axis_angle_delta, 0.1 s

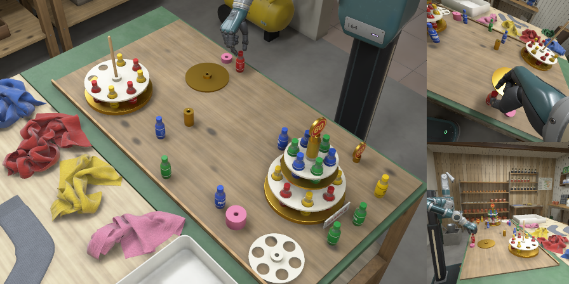R 268 -340 98, 6 34 -94, 99 -16 0, 14, tips 15 26 124, 15 66 125, 6 43 74, -10 40 66, -22 39 59. Base. Camera 1455 471 1193, -53 -42 -74, -62 79 0

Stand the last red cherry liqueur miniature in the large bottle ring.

position: 0.0 0.0 -0.7; rotation: -0.78 -0.60 -0.20 0.1; gripper: 0.9; thumb: 0.0 0.4 0.0; index: 0.0 -0.4 0.0; middle: 0.0 0.1 0.0; ring: 0.0 0.0 0.0; little: 0.0 0.0 0.0
base: 0.0 0.0 0.0
